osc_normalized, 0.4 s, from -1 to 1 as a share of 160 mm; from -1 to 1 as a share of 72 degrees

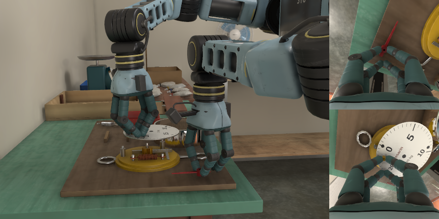R 483 39 91, -5 -3 -100, -90 -44 6, 3, tips 19 -9 131, 19 10 131, -19 6 130, -19 -6 130. L 342 131 36, 0 0 -100, 42 -91 1, 8, tips 19 12 131, 19 -12 130, -19 -7 131, -19 4 131. Base. Camera 472 781 290, -7 -98 -21, -100 7 -2

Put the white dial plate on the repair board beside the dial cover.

[-0.286, -0.468, 0.008, -0.003, 0.006, 0.000, 1.00, 0.000, 0.000, 0.000, 0.000, 0.000, 0.000, 0.000, 0.000, 0.000, 0.000, 0.000, 0.000, 0.000, -0.002, 0.000, 0.000, 0.000, 0.000, 1.00, 0.000, 0.000, 0.000, 0.000, 0.000, 0.000, 0.000, 0.000, 0.000, 0.000, 0.000, 0.000, 0.000, 0.000, 0.000]
